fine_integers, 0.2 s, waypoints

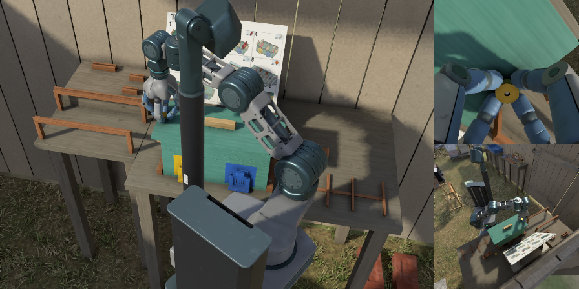R 178 523 191, 0 0 -100, -52 85 0, 22, tips 0 -20 156, 20 0 157, 0 21 156, -21 0 156. Base. Camera -606 -364 1223, 54 46 -70, 66 -75 2
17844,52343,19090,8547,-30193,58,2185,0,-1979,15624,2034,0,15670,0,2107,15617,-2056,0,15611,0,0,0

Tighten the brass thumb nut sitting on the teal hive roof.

17766,52484,19172,2082,-31303,48,685,0,-882,15118,30,0,14668,0,315,14720,-278,0,14723,1,1,-1
